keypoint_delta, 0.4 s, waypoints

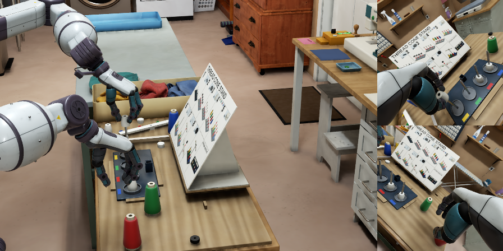R -212 786 1402, 0 100 0, 93 0 36, 35, tips 21 30 153, 34 85 155, 9 86 155. L -234 797 1852, 3 100 2, -99 3 15, 19, tips 21 -37 153, 34 -77 155, 9 -76 155. Base. Camera 971, -1 41 91, 100 2 0

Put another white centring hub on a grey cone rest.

R500500500504500502495500499t500500500i500500500 L500510500515499498486500502t502489497i499506498m499507497 B500500500
